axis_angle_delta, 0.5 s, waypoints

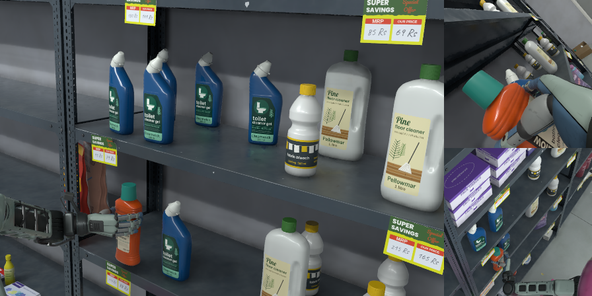R 661 1 1117, 100 0 2, 0 -100 0, 80, tips 11 -7 104, 17 86 105, 2 84 106, -11 84 102, -24 89 84. Camera -222 -965 1676, 78 57 -27, 60 -80 5

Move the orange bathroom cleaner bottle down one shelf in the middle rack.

position: 6.4 0.0 -2.0; rotation: -0.02 -1.00 -0.02 0.7; gripper: 6.4; thumb: 0.4 3.1 0.3; index: 0.0 -1.8 0.3; middle: 0.1 -0.8 0.1; ring: 0.1 -0.4 0.1
